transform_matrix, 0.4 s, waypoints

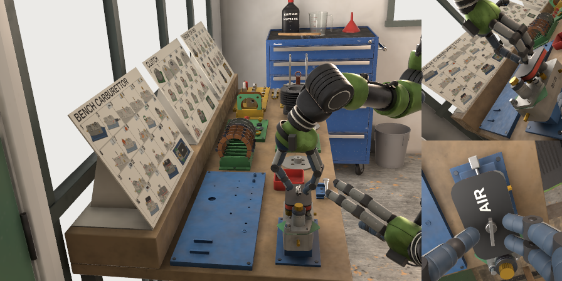R 446 -40 127, -5 1 -100, -92 38 5, 23, tips 0 -21 145, 12 19 147, -12 19 147. L 380 136 163, 56 -83 6, -51 -40 -76, 126, tips 0 75 145, 12 -74 147, -12 -74 147. Base. Camera 622 869 608, 1 -93 -37, -100 1 -6
right matrix: -0.383 -0.922 -0.050 0.446 -0.924 0.383 0.010 -0.040 0.010 0.050 -0.999 0.127; gripper: 0.023; thumb: 0.000 -0.021 0.145; index: 0.012 0.019 0.147; middle: -0.012 0.019 0.147
left matrix: -0.656 -0.508 0.557 0.380 -0.396 -0.397 -0.828 0.136 0.642 -0.764 0.059 0.163; gripper: 0.126; thumb: 0.000 0.075 0.145; index: 0.012 -0.074 0.147; middle: -0.012 -0.074 0.147
base: 0.000 0.000 0.000

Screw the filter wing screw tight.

right matrix: -0.412 -0.911 -0.027 0.441 -0.911 0.412 0.003 -0.037 0.008 0.026 -1.000 0.126; gripper: 0.046; thumb: 0.000 -0.032 0.145; index: 0.012 0.031 0.147; middle: -0.012 0.031 0.147
left matrix: -0.655 -0.512 0.556 0.380 -0.399 -0.391 -0.829 0.136 0.642 -0.765 0.052 0.163
